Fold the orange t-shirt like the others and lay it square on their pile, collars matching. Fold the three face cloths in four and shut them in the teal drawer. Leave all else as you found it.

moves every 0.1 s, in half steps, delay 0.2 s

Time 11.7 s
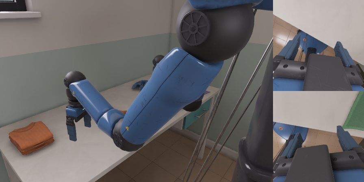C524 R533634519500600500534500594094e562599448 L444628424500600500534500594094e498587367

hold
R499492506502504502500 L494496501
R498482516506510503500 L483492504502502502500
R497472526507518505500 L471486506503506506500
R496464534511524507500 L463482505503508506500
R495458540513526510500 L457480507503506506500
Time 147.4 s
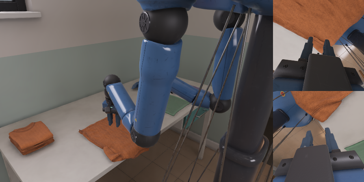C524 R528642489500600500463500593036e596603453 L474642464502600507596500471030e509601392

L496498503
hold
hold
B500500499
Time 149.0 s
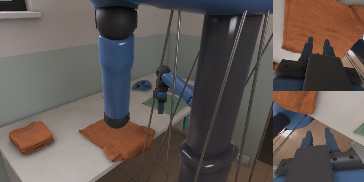C524 R537642498500600500505500600036e586603438 L473642497504600506584500446030e483600416

hold
hold
hold
hold
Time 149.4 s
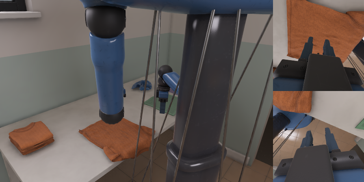C524 R539642499500600500513500599036e583603435 L476642503504600505579500439030e478600422

hold
hold
R498502500 L498502500
R500512500e500512500 L500512500e500512500
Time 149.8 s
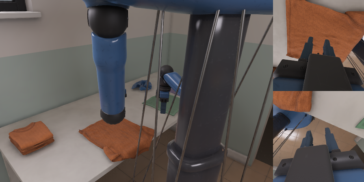C524 R540642499500600500513500599036e583603435 L477642502504600506579500439030e479600421

R502526500e500528500 L502526500e500528500
R502540500e500538500 L502538500e500538500
R500544500e500540498 L500544500e500540498
R500542500e500540500 L500542500e500540498
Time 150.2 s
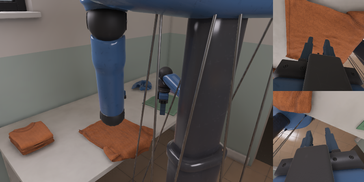C524 R540645499500600500513500599036e583606435 L476645503504600506579500439030e479603421

R498530500e500540502 L500532500e500540502
R500514500
hold
L500498500
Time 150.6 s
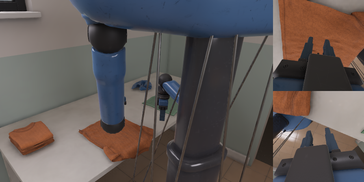C524 R540654499500600500513500599036e583615435 L476654503504600506579500439030e479612421

R500500498
hold
hold
R496502500500504500500 L497502506500492500500
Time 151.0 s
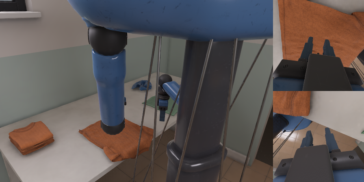C524 R540654499500600500513500599036e583615435 L476654503504600506579500439030e479613421

R494502499500510500500 L497504512500484500500
R490504499500514500500 L496506520498476500500
R488506497500516500500 L495508526498468500500
R486506496500518500500 L492508529498466500500
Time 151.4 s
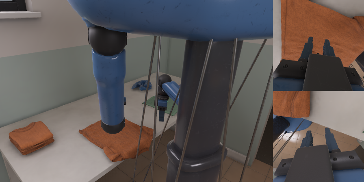C524 R539655499500600500518500598036e583615435 L476655504504600506584500446030e479612422

R486506498500520500500 L493506527498466500500
R486506498500520500500 L493506527498466500500
R486506496500520500500 L495508528498466500500
R488506497500518500500 L495506528500466500500
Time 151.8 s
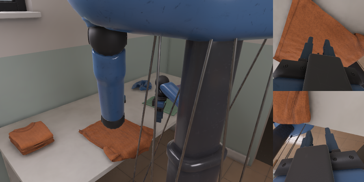C524 R536656499500600500532500595036e583615436 L474657511503600505595499470030e478611428

R488506497500518502500 L493506527500466500500
R486504498500520502500 L493506527498466500500
R486504498500520500500 L493508527498466500500
R486506498500518500500 L493508527498466500500
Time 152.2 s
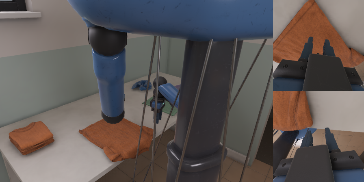C524 R533658498500600500546500589036e582615437 L473658517502600504600499496030e478608435

R486506496500518500500 L492506529498466500500
R486506496500520500500 L495506528500466500500
R486506496500520500500 L495508528500466500497
R486506496500518500500 L495508528498466500500
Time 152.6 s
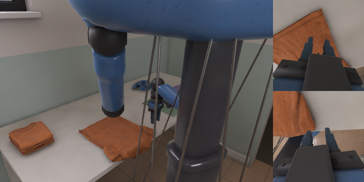C524 R530659497500600500559500581036e582615438 L471660524501600503597499523030e477605442

R488506497500518500500 L493506527498464500500
R488506499500518500500 L493506527500466500500
R486506498500520502500 L495506528498466500500
R486504496500520502500 L495506528498466500500
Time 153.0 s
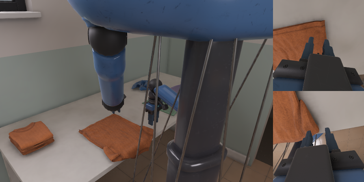C524 R527660497500600500570500571036e581615439 L470662530500600502587499548027e476601448

R486504496500518500500 L495506528500466500500
R488504499500514500500 L495506522500474500500
R492504499500510500500 L496502514500482500500
L497500506500490500500
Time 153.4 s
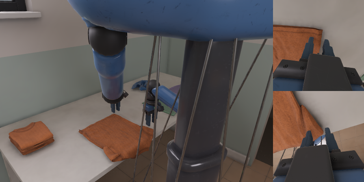C524 R524662496500600500580500561036e580615440 L469664536500600500572500569027e475596456

R500500498500502500500 L500500502
hold
hold
R500506500 L500506498
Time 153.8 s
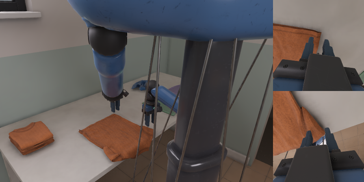C524 R523662496500600500582500558036e579615441 L468664537500600500568500574027e475593458

R500514498 L498516498
R502522498 L498522498
R502526498 L498524498
R502522498 L499522496
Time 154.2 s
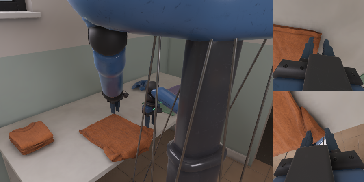C524 R523664496500600500582500558036e580615440 L468666537500600500568500573027e475593458

R500514498 L498514498
L500506498
hold
R500500500 L500500500
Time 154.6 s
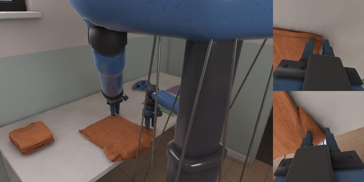C524 R523669496500600500582500558036e580615440 L468670536500600500568500573027e475593459

L500500500498500502500
hold
L500498500500500500500
hold
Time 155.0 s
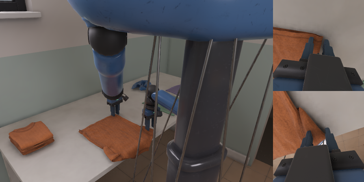C524 R523669496500600500582500558036e580615440 L468671536500600499568501573027e475593459

hold
hold
R500500500 L500502500
R500504500 L500504500
R500506500 L500506500
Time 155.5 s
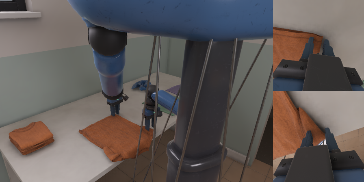C524 R523669496500600500582500558036e580615440 L468670536500600499568501573027e475593459

R500504500 L500506500
R500504500
L500502500
R500502498 L500504500
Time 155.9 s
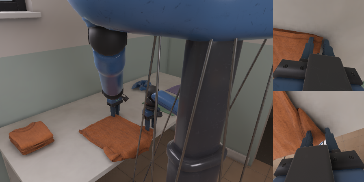C524 R523670496500600500582500558036e580615440 L468672536500600499568501573027e475592460

R500504498 L500504500
R500506500 L500506498
R500504500500500500496 L500508498500500500497
R500504500
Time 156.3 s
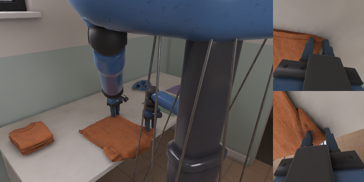C524 R523671496500600500582500558036e580615439 L468672536500600499568501573027e475592460

R500504500498500500492 L500506498500500500494
hold
R500502502 L502506500500500498497
hold
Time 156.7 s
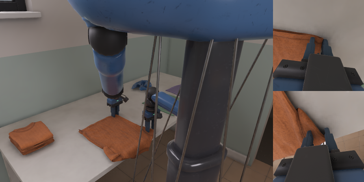C524 R524672495500600500582500558028e580615440 L468673536499600500568501574021e475592460

R500502502500500500496 L500506500500500500497
hold
L502506500
R500504500
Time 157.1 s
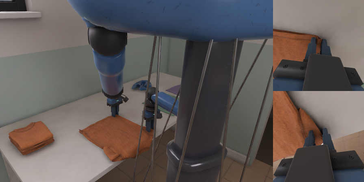C524 R523672495500600499582500558024e580615440 L468673536499600499568501574016e475591460

R500504500500500500495 L500506500500500498497
L500504500500500498508
hold
R502504502 L502506500
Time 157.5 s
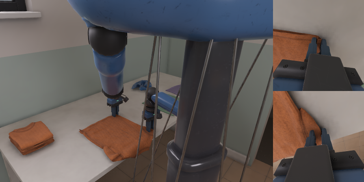C524 R523672495500600499582500558019e580615440 L468673536499600499568501574013e475591460

R502506502500500500496 L500506500500500500497
hold
hold
hold
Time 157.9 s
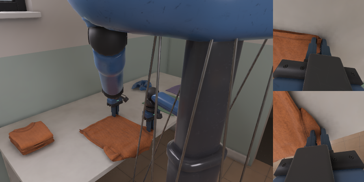C524 R523672496499600499582501558016e580615440 L468673536499600500568501574014e475591460

hold
R500504500
R500504500500500498496 L502506500500500498497
hold
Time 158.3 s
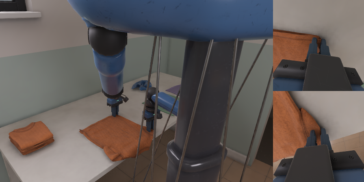C524 R523672496499600499582501558016e580615440 L468673536499600500568501574011e475591460

hold
hold
L500508498
hold
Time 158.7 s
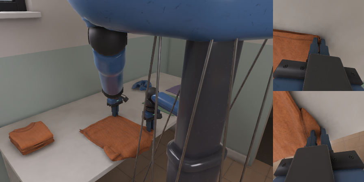C524 R523672495500600500582500558015e580615440 L468673536500600500568500574008e475591460

R502506502500500500497 L500508498500500500497
R502506502500500500496
R502504500
hold
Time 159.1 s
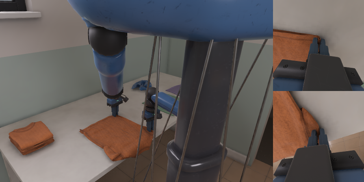C524 R523672496500600500582501558009e580615440 L468673536500600500568500574008e475592460

hold
L502508500500500500505
R500506500500500498497 L502508500500500500504
L500506498
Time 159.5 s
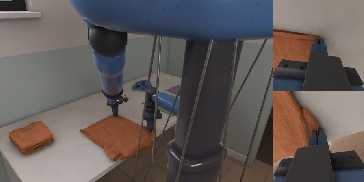C524 R523672496499600500582501558007e580615440 L468673536500600500568500574003e475592460

R500504500 L500506498498502498495
L500508500
L500508498500500500500
R500504500500500500490
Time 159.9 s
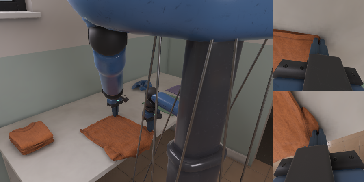C524 R523672496500600500582500558004e580615440 L468673536500600500568500573006e475592460

hold
hold
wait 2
R500498500500498500500 L498502498500500498500
R498490498500498498500 L499498496502500496500
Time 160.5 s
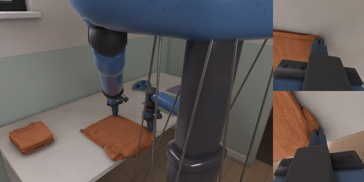C524 R523672496500600500582500558004e580615440 L468673536499600500568500573002e475592460

R495484495500496498500 L497492496505500495500
R493478493502496498500 L495486495505500495500
R493476491502496496500 L493484493505498495500
R493478491502496496500 L495484493507500495500
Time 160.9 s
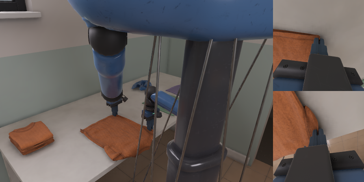C524 R523670495501600500580499560004e580615440 L467671536503600502568497573002e474594457

R493480491502496496500 L495486491507500495500
R491482489502494496500 L493488493507500493500
R489484489505494495500 L493490493507500493500
R490486487505494495500 L493490491507500493500
